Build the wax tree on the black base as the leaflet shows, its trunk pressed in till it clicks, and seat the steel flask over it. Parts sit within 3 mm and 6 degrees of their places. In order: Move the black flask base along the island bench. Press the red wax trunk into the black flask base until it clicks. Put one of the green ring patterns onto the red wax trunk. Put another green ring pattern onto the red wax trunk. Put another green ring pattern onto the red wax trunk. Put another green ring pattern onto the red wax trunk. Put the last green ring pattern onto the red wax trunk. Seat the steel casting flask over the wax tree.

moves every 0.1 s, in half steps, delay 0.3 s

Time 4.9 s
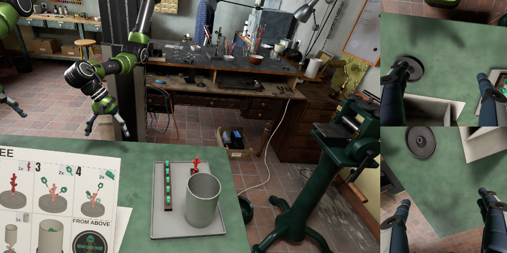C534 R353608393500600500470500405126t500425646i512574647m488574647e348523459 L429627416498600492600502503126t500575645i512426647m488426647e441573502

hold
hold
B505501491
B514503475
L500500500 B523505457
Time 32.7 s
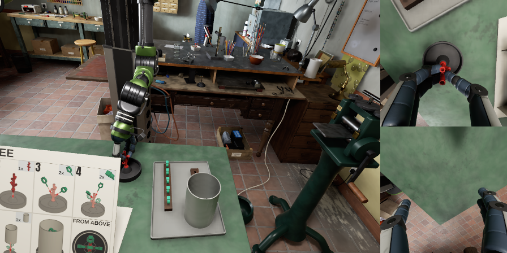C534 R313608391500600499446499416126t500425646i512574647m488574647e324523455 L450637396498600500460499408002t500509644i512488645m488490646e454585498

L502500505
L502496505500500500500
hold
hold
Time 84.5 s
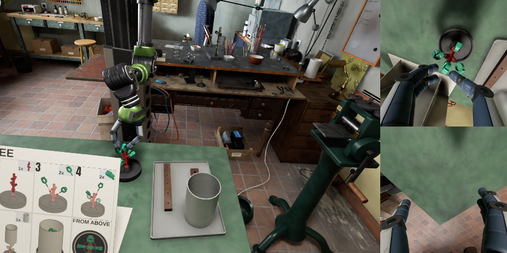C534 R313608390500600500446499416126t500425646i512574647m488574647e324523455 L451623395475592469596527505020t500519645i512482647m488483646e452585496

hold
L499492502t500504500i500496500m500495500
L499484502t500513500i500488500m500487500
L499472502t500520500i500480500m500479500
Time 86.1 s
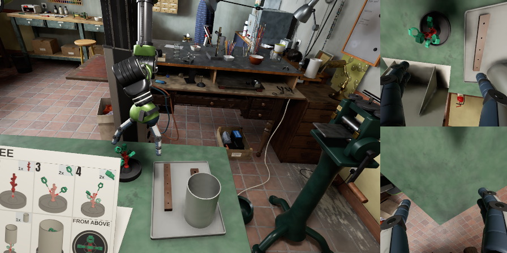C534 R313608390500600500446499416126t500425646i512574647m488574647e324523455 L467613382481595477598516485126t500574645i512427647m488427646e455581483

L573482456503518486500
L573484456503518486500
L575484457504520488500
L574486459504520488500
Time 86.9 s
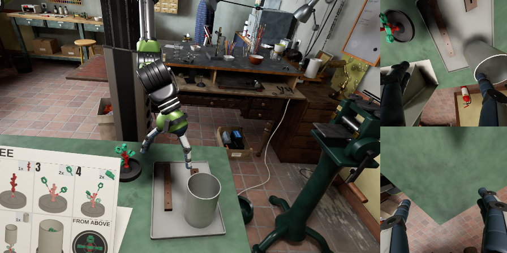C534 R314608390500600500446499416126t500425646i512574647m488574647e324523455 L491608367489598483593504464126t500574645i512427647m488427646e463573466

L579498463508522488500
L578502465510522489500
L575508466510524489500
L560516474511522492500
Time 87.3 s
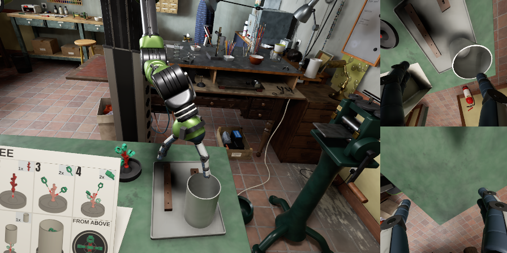C534 R314608390500600500446499416126t500425646i512574647m488574647e324523455 L504608360494599488589500454126t500574645i512427647m488427646e469566458

L545520482510520494500
L525518490508516497500
L513512495505510498500
L506506501503506499500
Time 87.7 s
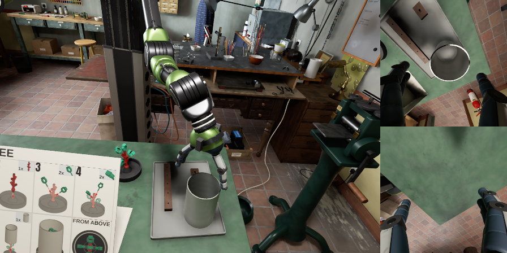C534 R314608390500600500446499416126t500425646i512574647m488574647e324523455 L516610354499600495582498442126t500574645i512427647m488427646e475557450

L501502503
hold
hold
hold
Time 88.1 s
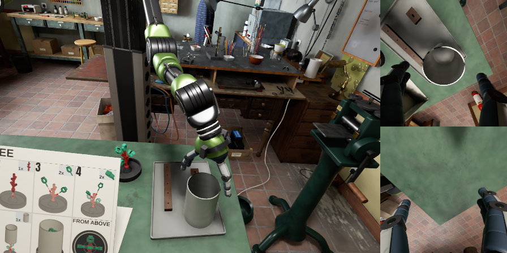C534 R314608390500600500446499416126t500425646i512574647m488574647e324523455 L520613353500600500577500436126t500574645i512427647m488427646e478553446

hold
L498496504
L497494505
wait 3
L496518503t500495500i500504500m500505500
L496538503t500494500m500506500
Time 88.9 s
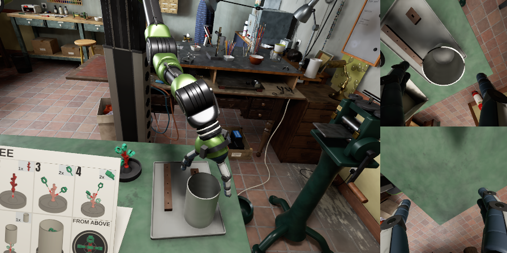C534 R314608390500600500446499416126t500425646i512574647m488574647e324523455 L520613353500600500577500436126t500574645i512427647m488427646e478553446

L496552503i500504499m500505500
L496550503t500495500i500504499m500505500
L496542504t500495500i500504500m500505500
L497530505t500495500i500505500m500505500
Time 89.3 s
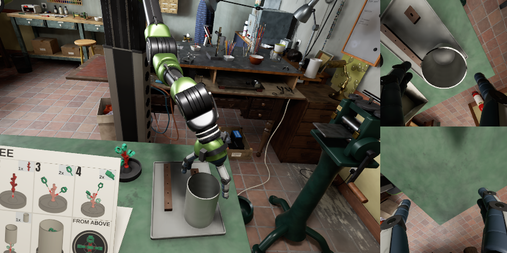C534 R314608390500600500446499416126t500425646i512574647m488574647e324523455 L520615353500600500577500436122t500570646i512431647m488431647e478552446

Lt500495500i500505500m500505500
Lt500495500i500505500m500505500
L498498504t500495500i500505500m500505500
Lt500495500i500505500m500505500
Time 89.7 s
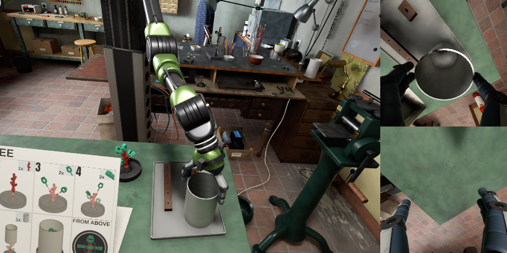C534 R314608390500600500446499416126t500425646i512574647m488574647e324523455 L520623352500600500577500436110t500564646i512435647m488438647e478551445

Lt500495500i500505500m500505500
Lt500499500i500505500m500505500
Lt500501500i500505500m500505500
Li500501500m500500501
Lt500485501i500509501m500509501
Lt500471499i500519500m500519500
Lt500461496i500527499m500528498
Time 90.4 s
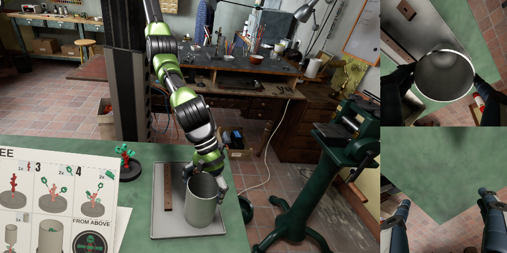C534 R314608390500600500446499416126t500425646i512574647m488574647e324523455 L520624352500600500577500436096t500559645i512445646m488446646e478551444

Li500528499m500528498
L497490505t500463496i500529499m500530498
L497482505
L497468505
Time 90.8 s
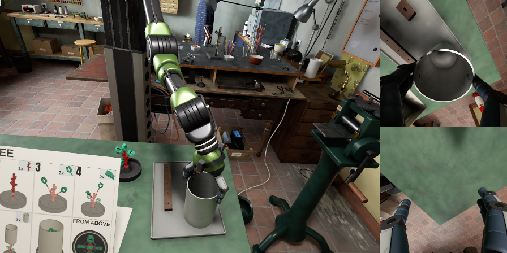C534 R314608390500600500446499416126t500425646i512574647m488574647e324523455 L520624352500600500577500436091t500555645i512446646m488446647e478550444

L496450504
L485440508501502498500
L465434516501504498500
L443432525502508501500
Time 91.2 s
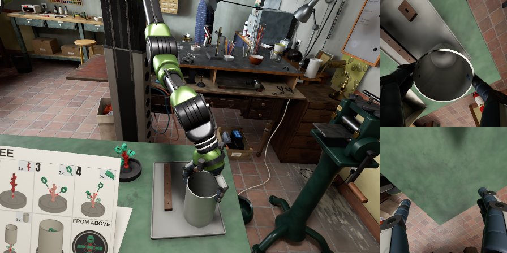C534 R314608390500600500446500416126t500425646i512574647m488574647e324523455 L520624353499600500577501436091t500554645i512446647m488446647e478551445

L423434533502508501500
L413436540504510502500
L409438544504510502500
L407438548503510504500
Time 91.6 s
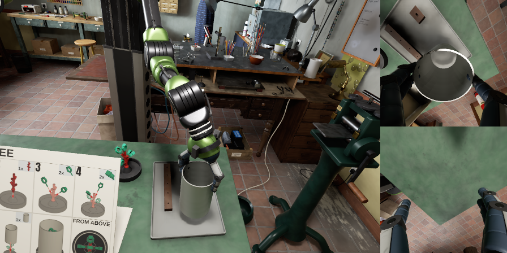C534 R314608390500600500446499416126t500425646i512574647m488574647e324523455 L514613355500600501575500434091t500554645i512446647m488446647e475556449

L408440551501510503500
L409440553501512503500
L411440554503512504500
L414440558503512504500
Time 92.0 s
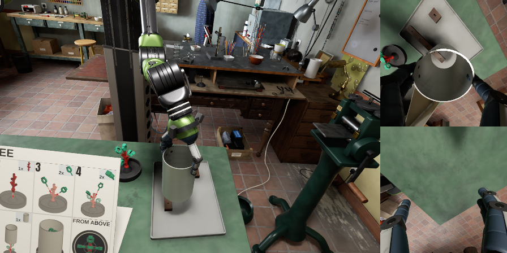C534 R314608390500600500446500416126t500425646i512574647m488574647e324523455 L499604361499600502572502430091t500554645i512446647m488446647e468564455

L413442559503510504500
L414444562501510503500
L415444563501512503500
L414446565501512503500
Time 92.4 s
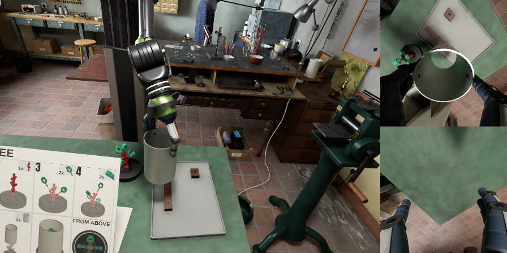C534 R314608390500600500446500416126t500425646i512574647m488574647e324523455 L486596369498600502567503426091t500554645i512446647m488446647e462570462

L416450566501512503500
L414458569501512503500
L414468569502514501500
L419482565500514500500
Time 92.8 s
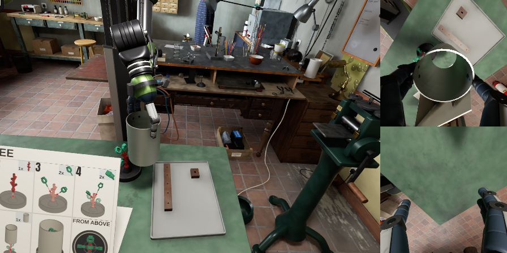C534 R314608390500600500446500416126t500425646i512574647m488574647e324523455 L472588379497600502562504422091t500554645i512446647m488446647e457574467

L429496558500512500500
L447508545499510497500
L461516534497508496500
L476518522496508496500
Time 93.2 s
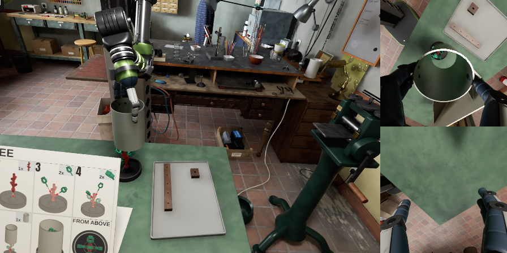C534 R314608390500600500446500416126t500425646i512574647m488574647e324523455 L457583391497600502555504417091t500554645i512446647m488446647e452577473

L487516513496506496500
hold
L497500505
hold
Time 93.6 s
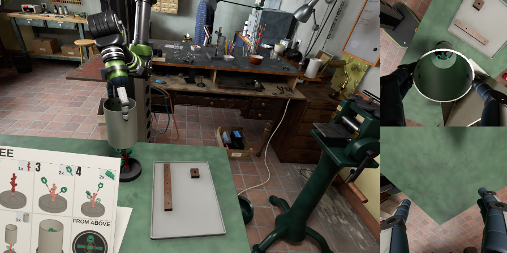C534 R313608390500600500446500416126t500425646i512574647m488574647e324523455 L450586396499600501551501414091t500554645i512446647m488446647e450580480

hold
hold
hold
hold
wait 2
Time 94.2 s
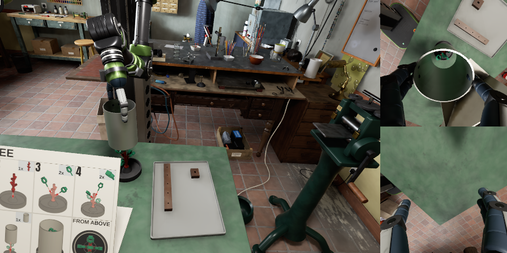C534 R313608390500600500446499416126t500425646i512574647m488574647e324523455 L450588396500600500550500414091t500554645i512446647m488446647e450581483

L501494503
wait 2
L501500503
L499508502502500501500
L499522502
L499536502
L501552503
L501566503
L500576504
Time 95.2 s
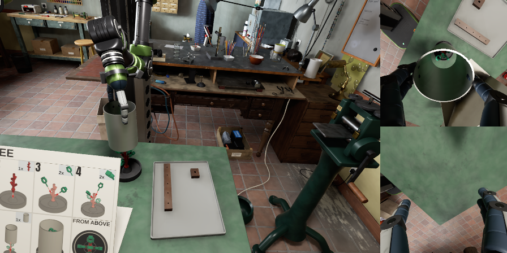C534 R313608390500600500446499416126t500425646i512574647m488574647e324523455 L450589396500600500550501414091t500554645i512446647m488446647e450581483

L500580504
L500578504
L500572504
L500562504
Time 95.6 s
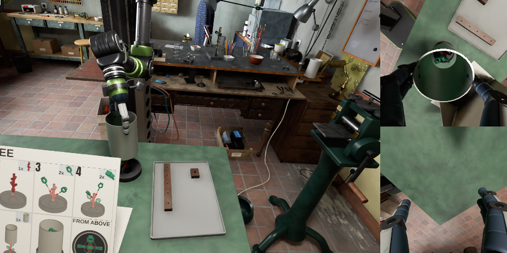C534 R313608390500600500446499416126t500425646i512574647m488574647e324523455 L450601396500600501550501414091t500554645i512446647m488446647e450583488

L501552503
L498540504
L499530502
L499520502
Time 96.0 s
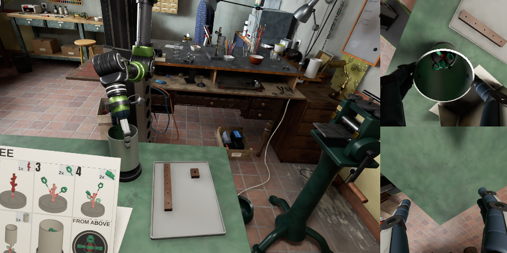C534 R313608390500600500446499416126t500425646i512574647m488574647e324523455 L450614396500600501550501414091t500554645i512446647m488446647e451584493

L501516503
L500514504
L500510504
hold
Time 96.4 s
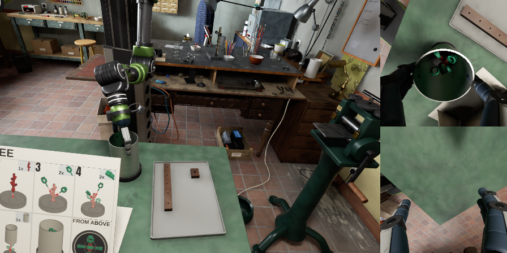C534 R314608390500600500446499416126t500425646i512574647m488574647e324523455 L450621396500600501550501414091t500554645i512446647m488446647e451584495

L499500502
hold
hold
hold
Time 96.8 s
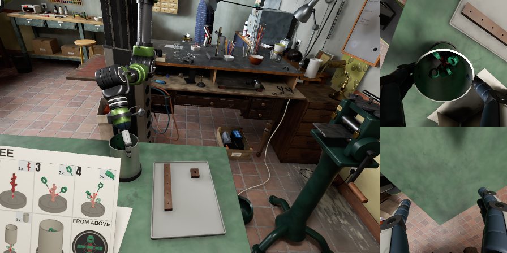C534 R313608390500600500446499416126t500425646i512574647m488574647e324523455 L450624396500600501551501414091t500554645i512446647m488446647e451584496

L501502503t500481500i500515500m500515500
Lt500501500i500501500m500501500
Lt500502500i500499500m500499500
L499500502t500503500i500498500m500498500
L499492502t500503500i500497500m500497500
L499478502t500508500i500492500m500492500
L501454503t500508500i500492500m500492500
L500430504i500495500m500495500
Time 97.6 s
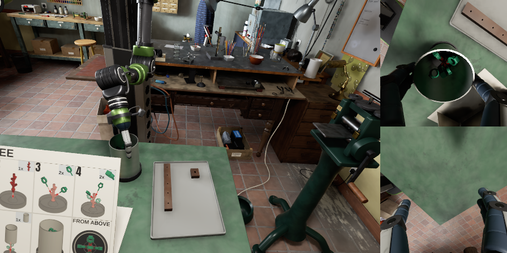C534 R313608390500600500446499416126t500425646i512574647m488574647e324523455 L450624396500600501550501414096t500557645i512443646m488444647e451584496

L500408518t500502500i500499500
L500396536
L501402565
L503416593
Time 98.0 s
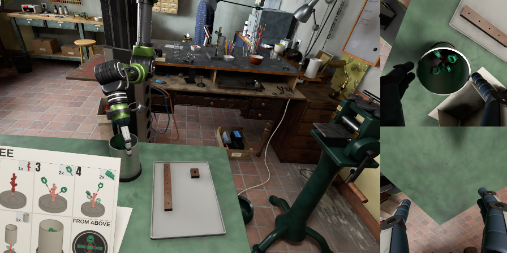C534 R313608390500600500446499416126t500425646i512574647m488574647e324523455 L450618396500600501551501414112t500565645i512436647m488436647e451584494

L503436611
L505454616
L504472605
L503484584
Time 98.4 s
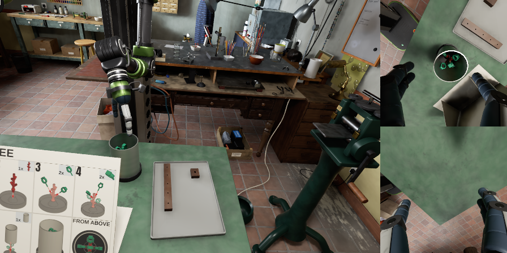C534 R313608390500600500446500416126t500425646i512574647m488574647e324523455 L450604402500600500551500414112t500565645i512436647m488436647e451585497

L501492552
hold
hold
hold
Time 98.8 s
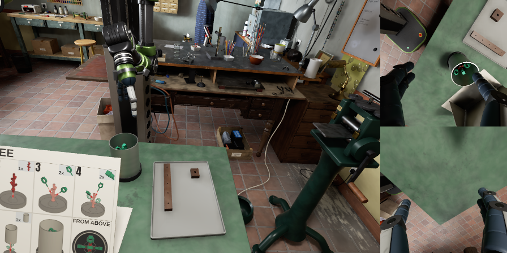C534 R313608390500600499446499416126t500425646i512574647m488574647e324523455 L451596422500600500550500414112t500565645i512436647m488436647e453586510

hold
hold
hold
hold
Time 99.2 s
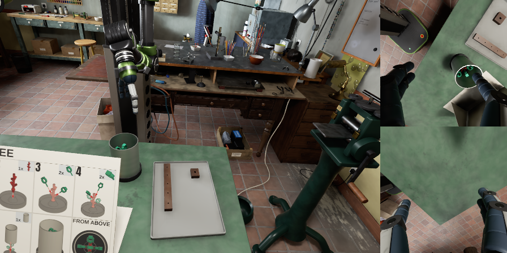C534 R313608390500600500446499416126t500425646i512574647m488574647e324523455 L451596425500600501550501414112t500565645i512436647m488436647e453586512

hold
L501500503
hold
hold
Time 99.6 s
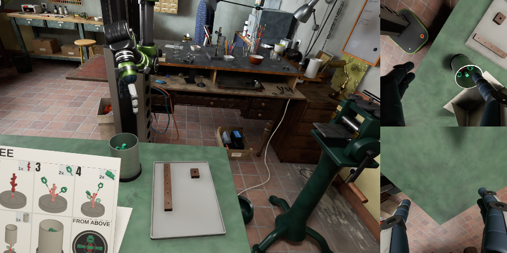C534 R313608390500600499446499416126t500425646i512574647m488574647e324523455 L451596425500600501550501414112t500565645i512436647m488436647e453586512

hold
hold
hold
hold
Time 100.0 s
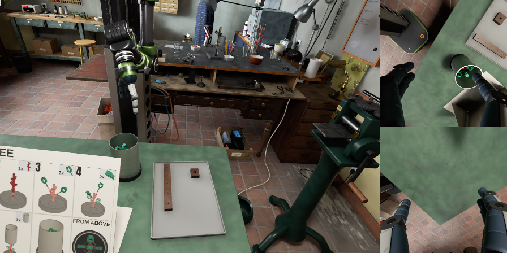C534 R313608390500600500446499416126t500425646i512574647m488574647e324523455 L451596425500600501550501414112t500565645i512436647m488436647e453586512

hold
hold
hold
hold
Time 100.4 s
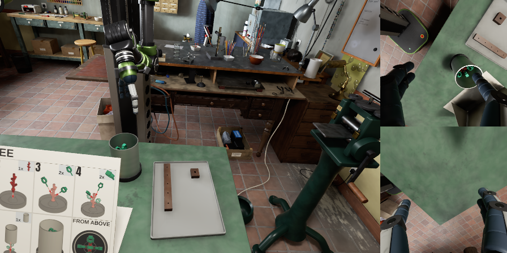C534 R313608390500600500446499416126t500425646i512574647m488574647e324523455 L451596425500600501550501414112t500565645i512436647m488436647e453586512

done
